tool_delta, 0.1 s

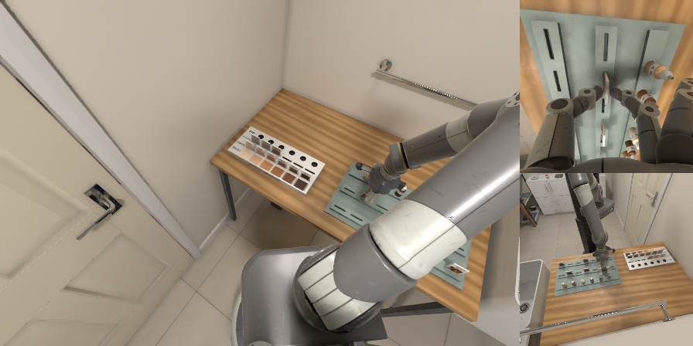R 439 818 441, 6 99 9, 56 -11 82, 10, tips 0 -18 176, 30 122 159, 0 16 178, -30 125 157. Base. Camera 893, 0 84 55, 100 0 0

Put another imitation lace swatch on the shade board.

R500500500500500500490t500505500i500502498m500494500r500500500 B500500500
